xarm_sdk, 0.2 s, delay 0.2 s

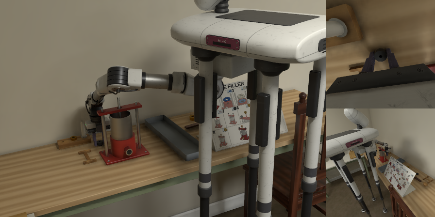R 748 237 17, 1 1 -100, -33 -95 -1, 33. Base. Camera -789 1124 894, 70 -60 -38, -66 -75 -5
arm.set_servo_cartesian([748.5, 236.8, 16.5, -179.3, -0.3, -19.0])
arm.set_gripper_position(255)
base.move(0.0, 0.0, 0.0)

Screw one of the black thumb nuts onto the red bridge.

arm.set_servo_cartesian([748.5, 236.8, 30.2, -179.3, -0.3, -19.0])
arm.set_gripper_position(168)
